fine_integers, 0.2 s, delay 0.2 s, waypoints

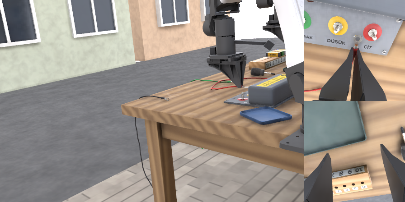R 397 -295 120, -2 -1 -100, 3 100 -1, 75. L 346 148 46, 0 0 -100, -5 100 0, 5. Camera -188 933 252, 75 -61 -24, -65 -75 -11
39687,-29525,12031,-420,-31202,163,7500,34591,14849,4553,-733,31386,-15,493

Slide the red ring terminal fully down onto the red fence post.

39689,-29518,12031,-417,-31202,163,7500,34466,16545,4353,-862,31413,152,0
